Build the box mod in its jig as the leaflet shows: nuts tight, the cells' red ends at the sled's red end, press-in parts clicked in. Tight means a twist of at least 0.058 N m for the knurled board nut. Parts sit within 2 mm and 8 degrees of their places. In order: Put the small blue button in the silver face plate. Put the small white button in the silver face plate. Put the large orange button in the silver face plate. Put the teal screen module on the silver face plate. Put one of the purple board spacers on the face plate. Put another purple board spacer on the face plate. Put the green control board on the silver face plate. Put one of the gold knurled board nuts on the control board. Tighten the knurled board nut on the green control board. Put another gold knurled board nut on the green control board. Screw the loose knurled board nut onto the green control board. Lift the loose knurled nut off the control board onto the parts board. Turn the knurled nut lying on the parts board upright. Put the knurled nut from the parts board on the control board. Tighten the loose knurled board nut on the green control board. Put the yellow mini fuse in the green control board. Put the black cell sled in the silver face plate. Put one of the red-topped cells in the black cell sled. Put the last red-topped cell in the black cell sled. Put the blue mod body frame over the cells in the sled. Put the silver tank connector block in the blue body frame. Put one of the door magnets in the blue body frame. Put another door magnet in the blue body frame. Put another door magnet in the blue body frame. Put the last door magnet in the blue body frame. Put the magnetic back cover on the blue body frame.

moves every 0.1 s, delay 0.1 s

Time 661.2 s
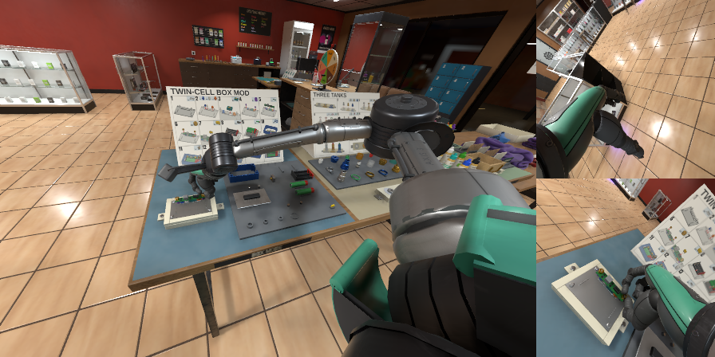C536 R460588347496600504438494578000t511538606i524554608m507544573r490541565l479540559e561521330 L366524246500600499595500470096t515512623i521394624m504394625r487393622l472396602e391525169 E460530

Rt506503498
Ri497496498
Rt506504497
Rt505505497
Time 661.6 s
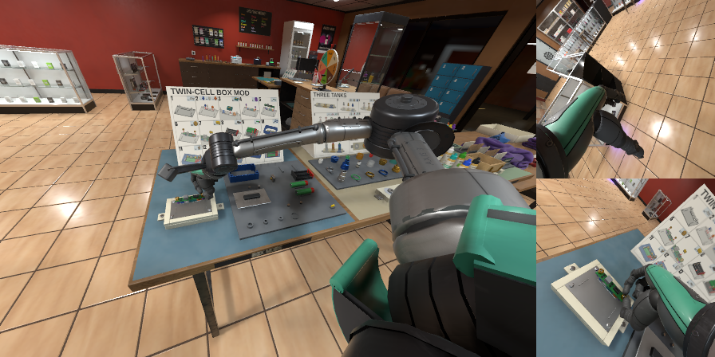C536 R460588347496600504438494578000t515536607i520555608m507544573r490541565l479540559e561521330 L366524246500600499595500470096t515512623i521394624m504394625r487393622l472396602e391525169 E460530

Rt502500499i499500499
Rt502499499i499503499
Rt501497499i499505499
Rt500497500i501504500
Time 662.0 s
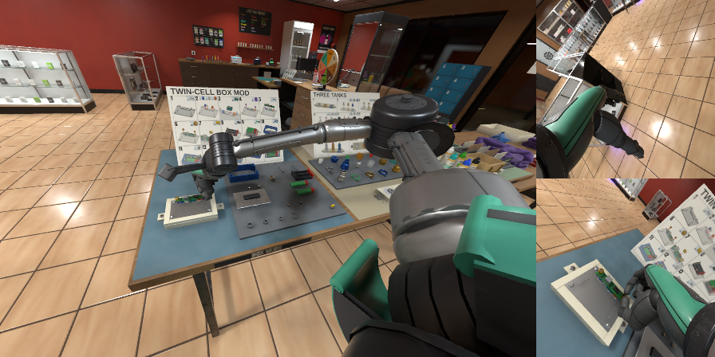C536 R460588347496600503438495578000t518535605i519557607m507544573r490541565l479540559e561521330 L365524246500600499595500470096t515512623i521394624m504394625r487393622l472396602e391525169 E460530

Rt496499500i504502500
Rt492501500i507499500
Rt491502500i508497500
Rt494502500i505496500
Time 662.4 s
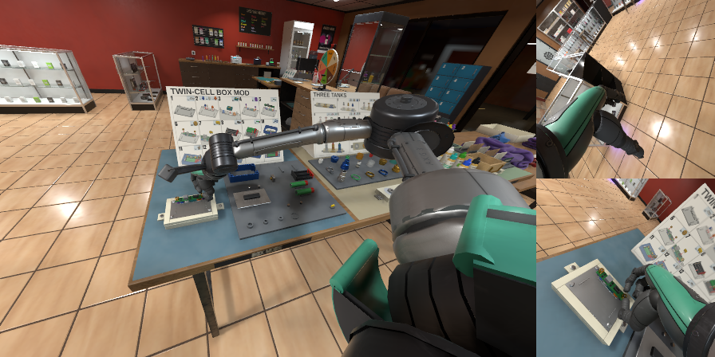C536 R460588347496600503438495578003t514534605i523560607m507544573r490541565l479540559e561521330 L366524246500600499595500470096t515512623i521394624m504394625r487393622l472396602e391525169 E460530

Rt499504500i501495500
Rt503506500i497494499
Rt504507499i495493498
Rt504504499i496496498
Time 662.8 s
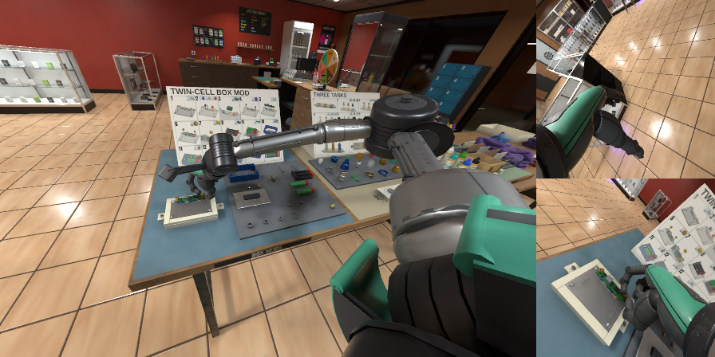C536 R460588347496600503438495578000t510538605i526554607m507544573r490541565l479540559e561521330 L366524246500600499595500470096t515512623i521394624m504394625r487393622l472396602e391525169 E460530

Rt504503499i497496498
Rt505503498
Rt505503498i497496497
Rt505503498
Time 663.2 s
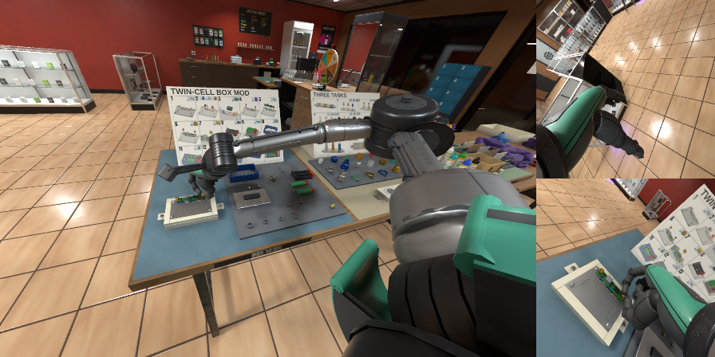C536 R460588347496600504438494578000t511538606i524554608m507544573r490541565l479540559e561521330 L366524246500600499595500470096t515512623i521394624m504394625r487393622l472396602e391525169 E460530

Rt505504497i497496497
Rt505504498i498496498
Rt505504498
hold
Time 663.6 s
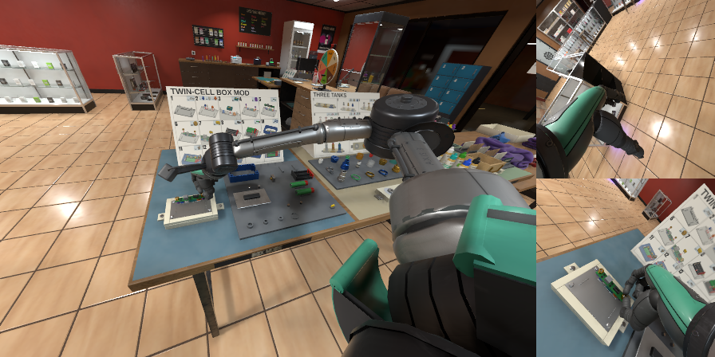C536 R460588347496600503438494578000t515536606i520555608m507544573r490541565l479540559e561521330 L366524246500600499595500470096t515512623i521394624m504394625r487393622l472396602e391525169 E460530

Rt502499500i499501500
Rt502498499i499504499
Rt501497499i499505499
Rt498498500i502504500
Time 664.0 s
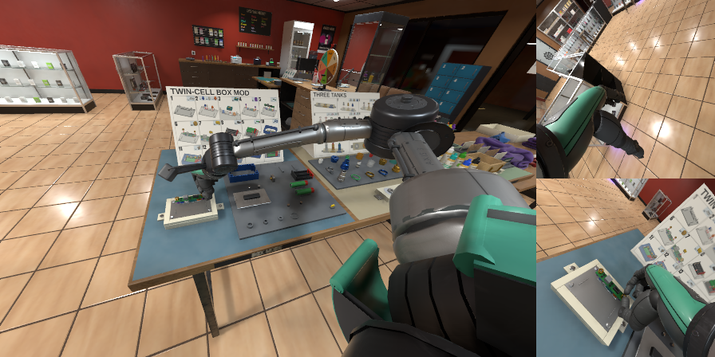C536 R460588347496600503438495578001t518535606i518558607m507544573r490541565l479540559e561521330 L365524246500600499595500470096t515512623i521394624m504394625r487393622l472396602e391525169 E460530

Rt494499500i506500500
Rt491501500i508497500
Rt492502500i507496500
Rt497503500i503496500
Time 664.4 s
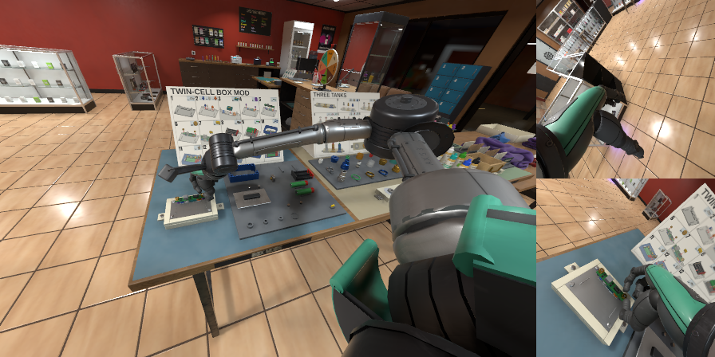C536 R460588347496600503438495578002t511534605i525558607m507544573r490541565l479540559e561521330 L366524246500600499595500470096t515512623i521394624m504394625r487393622l472396602e391525169 E460530

Rt502505499i499495499
Rt505507499i496493498
Rt505505499i496495498
hold
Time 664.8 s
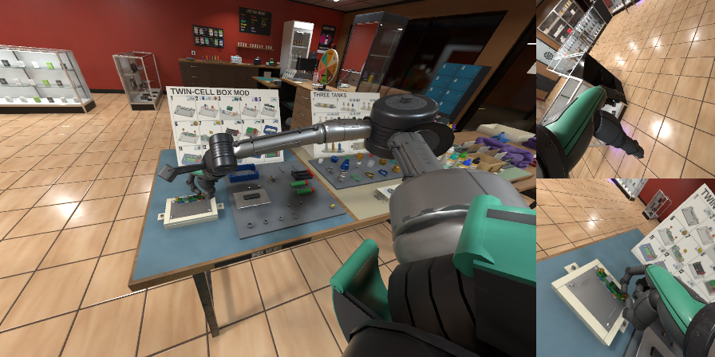C536 R460588347496600503438495578000t510538605i526553607m507544573r490541565l479540559e561521330 L366524246500600499595500470096t515512623i521394624m504394625r487393622l472396602e391525169 E460530

Rt504503499i497497498
Rt505503498i497497498
Rt505503498i496497498
Rt506503498
